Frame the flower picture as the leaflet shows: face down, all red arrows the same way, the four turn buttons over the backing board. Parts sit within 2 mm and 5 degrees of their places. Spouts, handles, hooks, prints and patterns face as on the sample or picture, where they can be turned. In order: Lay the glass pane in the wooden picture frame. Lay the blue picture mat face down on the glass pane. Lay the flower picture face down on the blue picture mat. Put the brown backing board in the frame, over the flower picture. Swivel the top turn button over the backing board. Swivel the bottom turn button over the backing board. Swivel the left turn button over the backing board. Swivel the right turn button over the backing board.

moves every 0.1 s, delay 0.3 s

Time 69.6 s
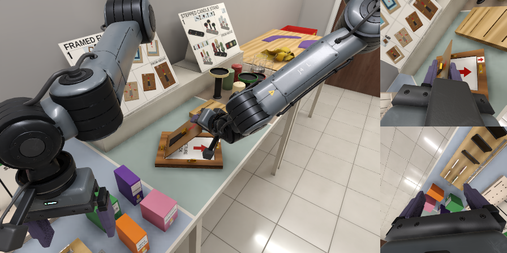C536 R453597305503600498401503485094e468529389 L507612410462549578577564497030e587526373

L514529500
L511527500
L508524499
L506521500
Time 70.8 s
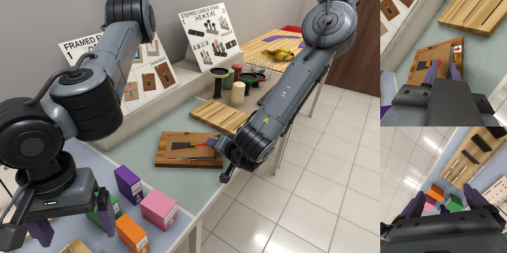C536 R453597305503600498401503485094e468529389 L521635409462549578577564497030e574532381

L501495500
hold
hold
hold
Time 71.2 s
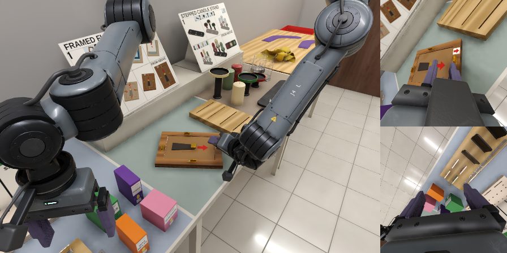C536 R453597305503600498401503485094e468529389 L522633409462549578577564497030e579531379

L501495500
L502489500
L503482500
L502478500
L502480500
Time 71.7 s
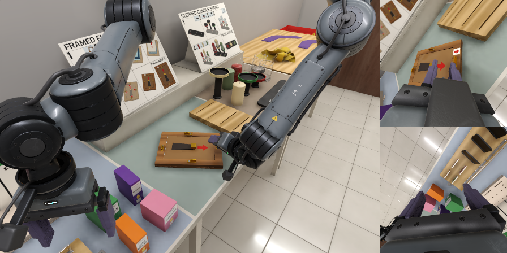C536 R453597305503600498401503485094e468529389 L522632409462549578577564497030e581531378

L502486500
L501493499
hold
hold
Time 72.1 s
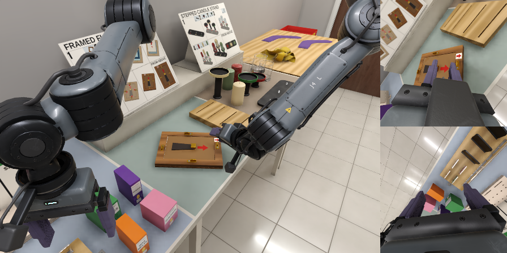C536 R453597305503600497401503485094e468529389 L523623409462549578577564497030e592528375

L499500501
B500500499
B500499491
L500500500 B499497476
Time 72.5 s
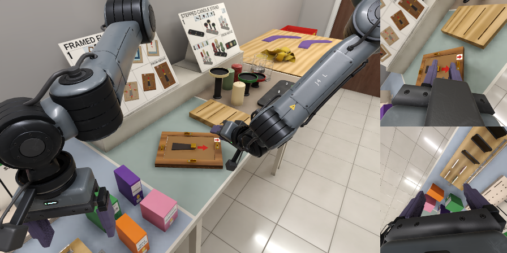C536 R453597305503600498401503485094e468529389 L524621409462549578577564497030e593527375

B498494459
B498492446
B497491438
B497491436
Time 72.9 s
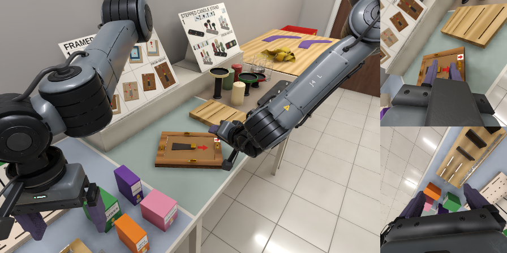C536 R446597309503600497401503490094e466529391 L521621409466549580576564494030e590527373

B497492438
B498493445
B498494457
B499496472
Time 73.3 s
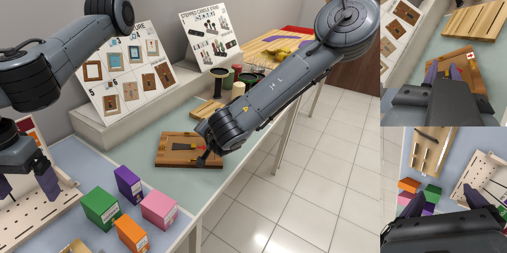C536 R417597328503600497400503509094e453529404 L510621413481549585574564479030e572527364

B500498489
hold
hold
hold
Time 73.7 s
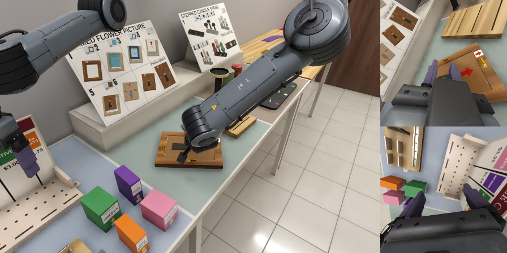C536 R401597343502600496402503521094e445529416 L503621416492549587571564471030e557527359

hold
hold
hold
L502500501497498499488
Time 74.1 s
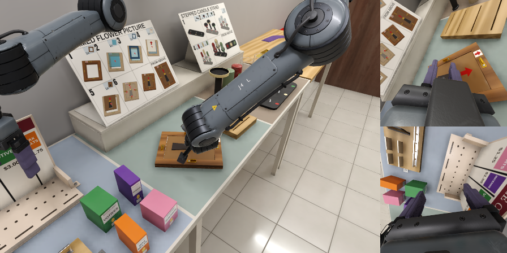C536 R402597342502600497402503520094e445529416 L504621416491549587571564471030e557527359

L504500501493496499500
L509500501488492498500
L511499502483489497500
L513500502481487495500
L512503501480486494500
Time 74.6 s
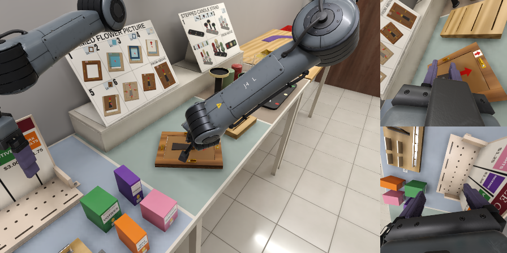C536 R402597342502600497402503520094e445529416 L504621416489553584572562470030e562527358

L513506501480486494500
L514507502480487493500
L516510501481487491500
L515512501481486490500
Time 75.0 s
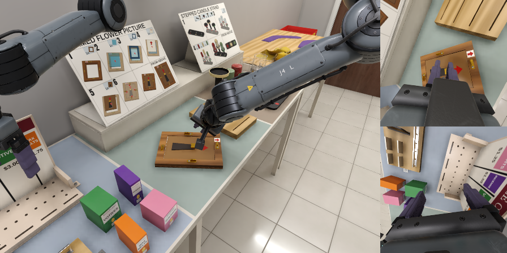C536 R402597342502600496402503520094e445529416 L510622417480575563582548469018e582526358

L516514501482486489500
L517516501482487488500
L517518501483487488500
L515518501485488488500
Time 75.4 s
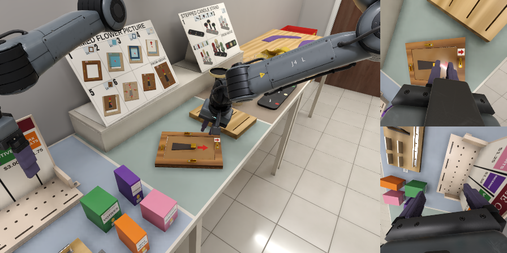C536 R402597342502600496402503520094e445529416 L516626417481592533593528476018e590527362

L512514501489491491500
L507509500493495494500
L505505499
L501502500499499499500
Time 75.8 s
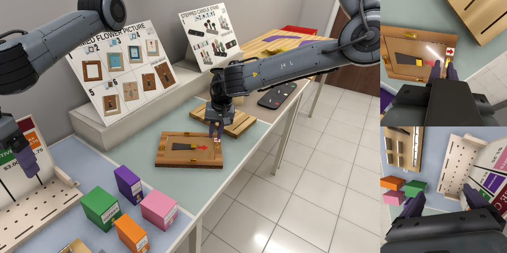C536 R402597342502600497402503520094e445529416 L524633418495600507599506491018e588534370

hold
hold
L500502500
L500505500
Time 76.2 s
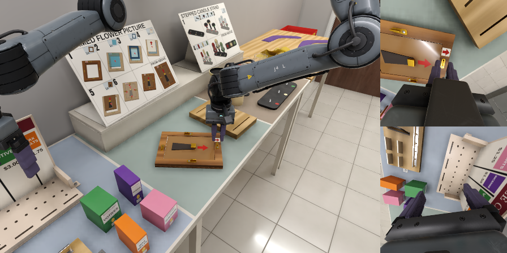C536 R402597342502600497402503520094e445529416 L526636418500600500600500496018e586536373

L499508500
L499510500
L500509500
L500506500500500500481
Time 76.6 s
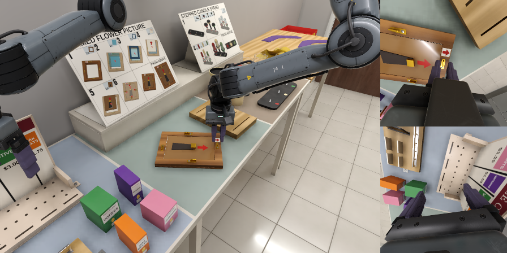C536 R402597342502600497402503520094e445529416 L526637418500600500600500496018e586537373

hold
hold
hold
hold
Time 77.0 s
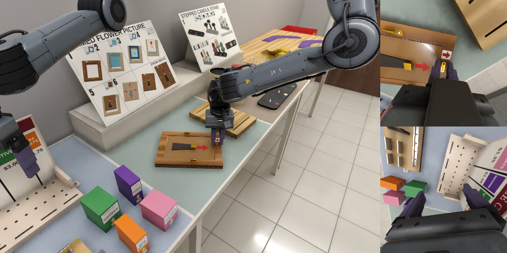C536 R402597342502600497402503520094e445529416 L526641418500600500600500496018e584537373

hold
L500500500
L500501500
L500503500
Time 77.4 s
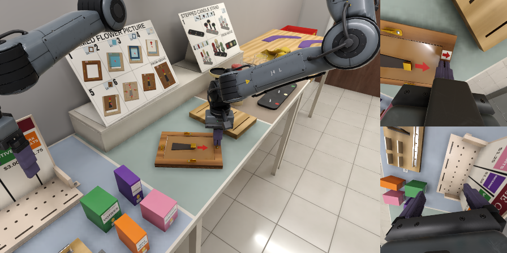C536 R402597342502600497402503520094e445529416 L526641418500600500600500496002e584537373

L500504500
L500505500
L499506500500495500500
L498506500500488500500
L497506500500477500500
L495506499500469500500
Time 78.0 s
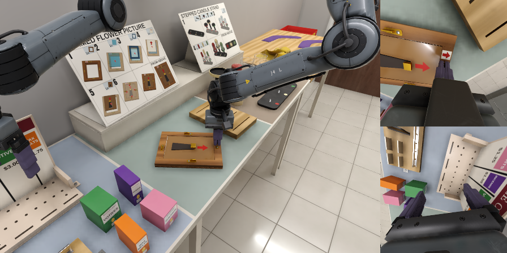C536 R402597342502600496402503520094e445529416 L526641418500600500600500497002e584537373

L495506498500465500500
L495506497500462500500
L495506497500461500500
L496506496500461500500
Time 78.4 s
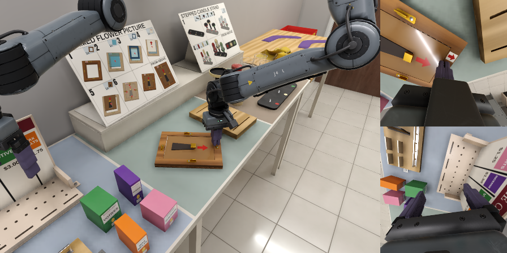C536 R402598342502600496402503520094e445529416 L524641418500600500594500533002e588539378

L496506495500461500500e508504518
L497506495500462500500e507503518
L498506495500463500500
L499506495499466500500
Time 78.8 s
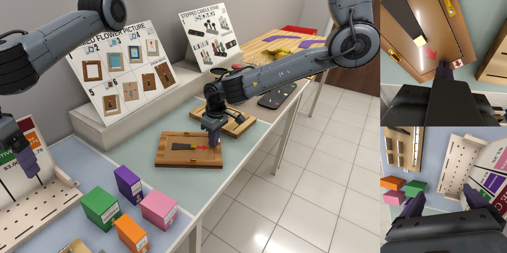C536 R402597342502600496402503520094e445529416 L522641416500600500561500579002e593542388

L499506496499474500500
L500506497500482500500
L500504498500490500500
L500503499
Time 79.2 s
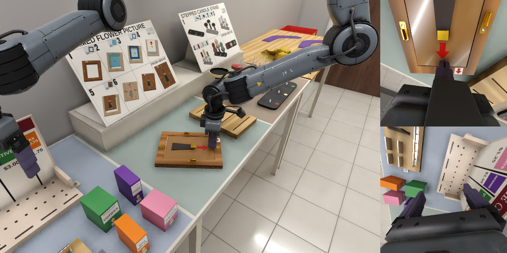C536 R402597342502600496402503520094e445529416 L521641414500600500514500599002e597543397

L500501500
L500500500
hold
hold
L500500500500500500516
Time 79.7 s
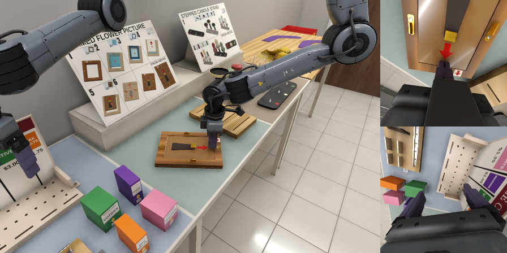C536 R402597342502600496402503520094e445529416 L521641413500600500503500600002e598543399

hold
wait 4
L500498500
L500495500
L497492499500503500500
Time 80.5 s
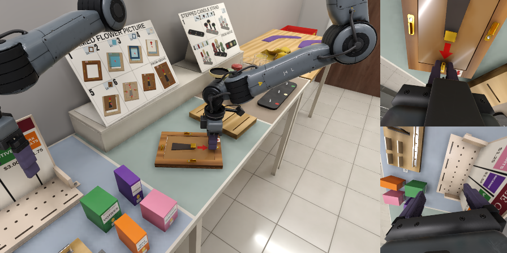C536 R402597342502600497402503520094e445529416 L521641413500600500503500600018e598543399

L491489499500509500500
L483489499500517500500
L475493499500524500500
L470496499500528500500
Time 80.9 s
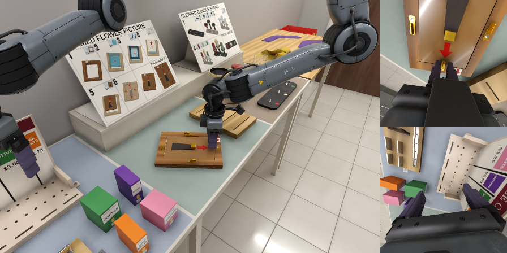C536 R402597342502600497402503520094e445529416 L520639413500600500505500600018e599543400

L469497498500530500500
L469498498500531500500
L469499498500531500500
L469499498500530500500
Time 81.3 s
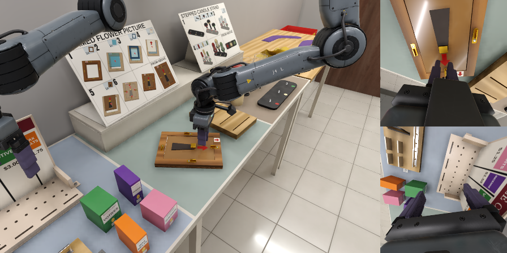C536 R402597342502600497402503520094e445529416 L510635413500600500537500593018e590545397

L469500498500530500500
L469501498501530499500
L469501498500530499500
L469501498500530500500
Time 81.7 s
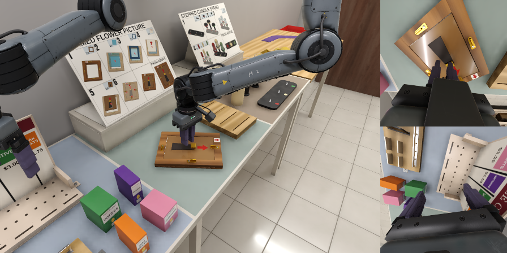C536 R402597342502600497402503520094e445529416 L497635412500600499576501565018e574546392

L471502498500529500500
L476502498500524500500
L483501499501516500500
L491500500501509500500
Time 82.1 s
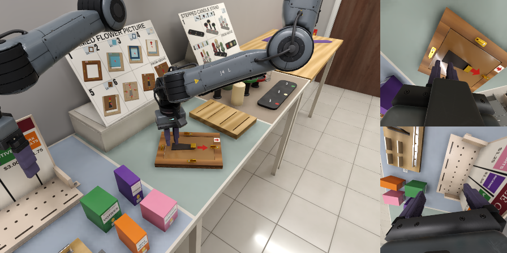C536 R402597342502600497402503520094e445529416 L483635411500600500597500523018e556544388

L497500500
hold
hold
hold
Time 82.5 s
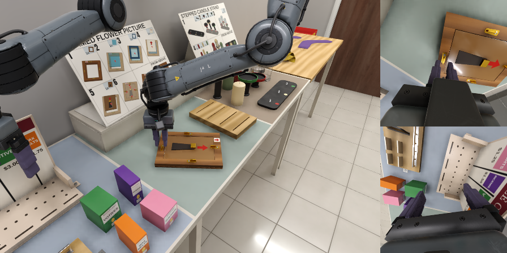C536 R402597342502600497402503520094e445529416 L475636411500600500600500496018e545541387

L500502500
L500504500
L500506501
L500508500
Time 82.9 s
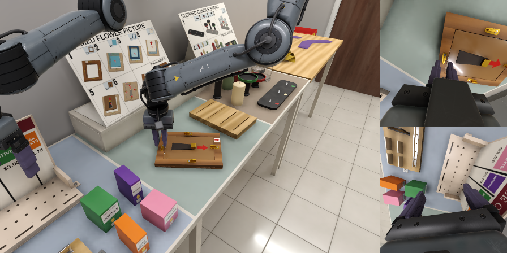C536 R402597342502600497402503520094e445529416 L475636411500600500600500496018e545541387

L500508500
L500507500499500501500
L500505501
L500504500500500500482
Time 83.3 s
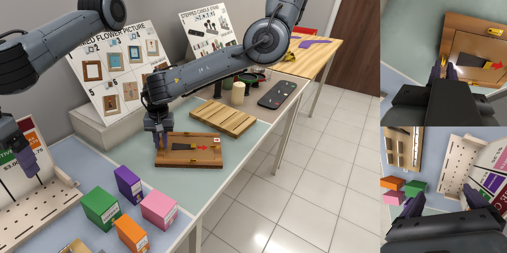C536 R402597342502600497402503520094e445529416 L475639411500600500600500496018e544541387

hold
L500500500
hold
hold
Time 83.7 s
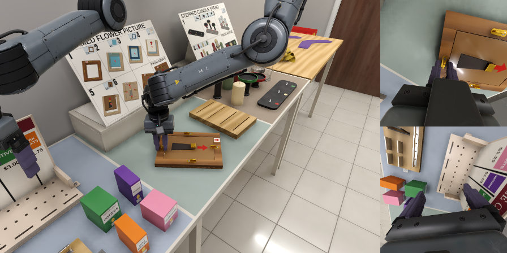C536 R402597342502600497402503520094e445529416 L475641411500600500600500496018e544541387

hold
hold
L500502500
L500503500
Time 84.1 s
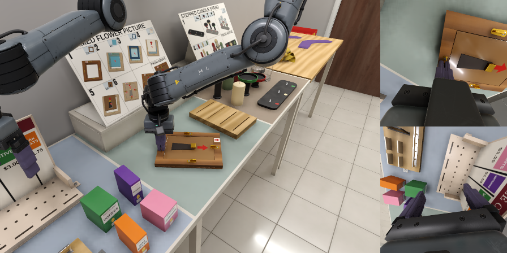C536 R402597342502600497402503520094e445529416 L475641411500600500600500496002e544541387

L500505500
L500506500500499500500
L501506500500494500500
L502506500500488500500
L504506501500478500500
L505506501500468500500
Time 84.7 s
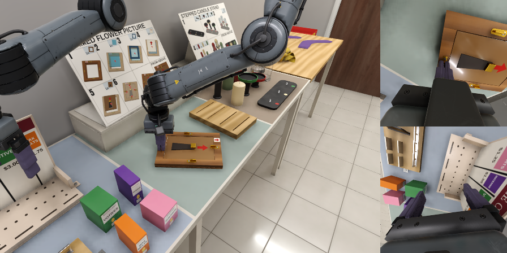C536 R402597342502600496402503520094e445528416 L475641411500600500600500497002e543540388

L506506502500463500500
L506506503500462500500
L506506504500461500500
L506506505500461500500
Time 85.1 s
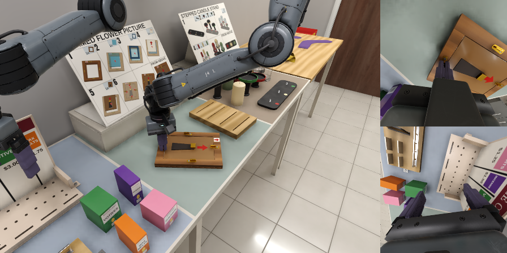C536 R402597342502600496402503520094e445529416 L476641411500600500594500533002e548543391

L505506506500461500500
L505506506501461500500
L504506507501463500500
L503506506501466500500
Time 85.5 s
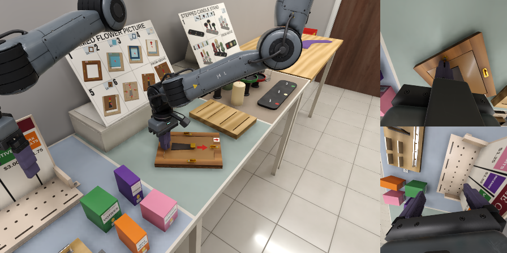C536 R402597342502600496402503520094e445529416 L478641412500600499561501579002e555547398

L502506505501474500500
L502506504500483500500
L502505503500491500500
L502503502
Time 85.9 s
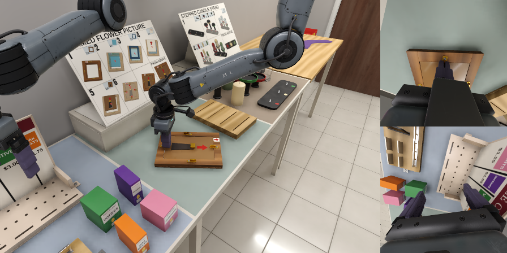C536 R402597342502600496402503520094e445529416 L479641415500600500514500599002e560548406

L502502501
L502500501
hold
hold
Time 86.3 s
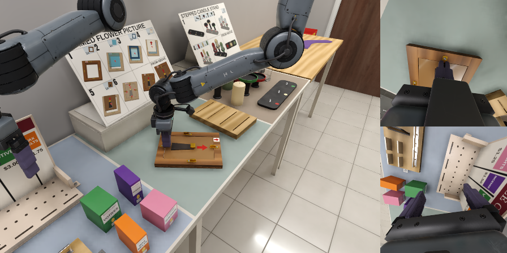C536 R402597342502600496402503520094e445529416 L479641415500600499503501600002e561549408

hold
L499500500500500500516
hold
hold
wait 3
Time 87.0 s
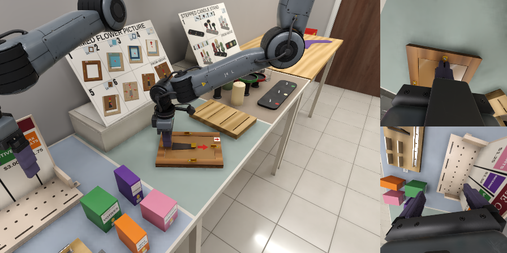C536 R402597342502600497402503520094e445529416 L480641415500600500503500600002e561549408

hold
L500497500
L501493501
L505490505
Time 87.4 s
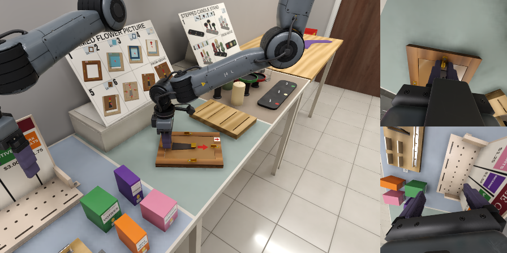C536 R402597342502600497402503520094e445529416 L480641415500600500503500600018e561549408

L510488510
L518490520
L524493527
L528498530
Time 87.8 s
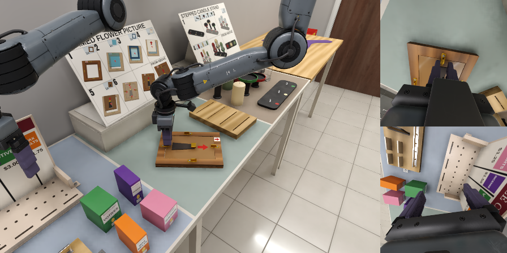C536 R402597342502600496402503520094e445529416 L480638416500600500503500600018e563549408

L527502529
L520503522
L512502514
L505501507
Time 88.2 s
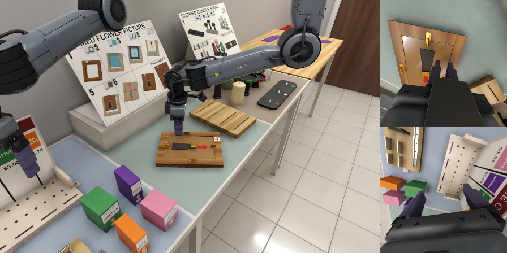C536 R402597342502600497402503520094e445529416 L492635428500600500503500600018e573549410

hold
hold
hold
L500502500
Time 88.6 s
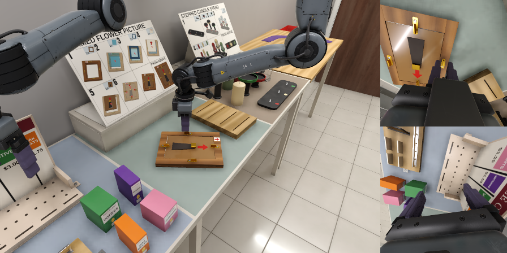C536 R402597342502600497402503520094e445529416 L496636434500600500503500600018e577549409

L500504500
L500506500
L500508499
L500508499
L500507500
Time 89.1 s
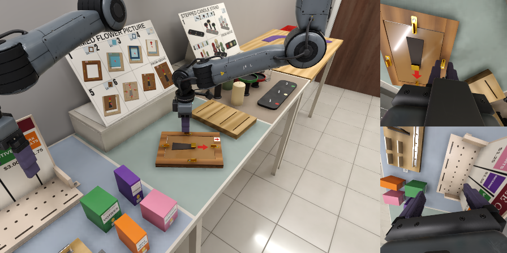C536 R402597342502600497402503520094e445529416 L496637434500600500503500600018e577549409

L499505500
L500504500501500500482
hold
hold
